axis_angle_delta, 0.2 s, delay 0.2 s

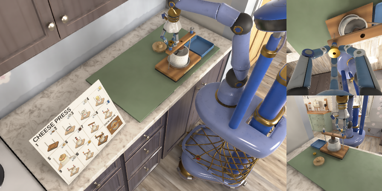R 435 103 265, 0 0 -100, -74 -67 0, 26, tips 0 -21 147, 19 11 147, -18 11 147. Base. Camera -229 1039 1231, 43 -45 -78, -74 -68 -1

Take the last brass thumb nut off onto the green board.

position: 0.0 0.0 0.1; rotation: 0.00 0.00 1.00 42.6; gripper: 1.1; thumb: 0.0 1.3 -0.6; index: -1.6 -0.9 -0.8; middle: 1.7 -1.0 -0.9
base: 0.0 0.0 0.0
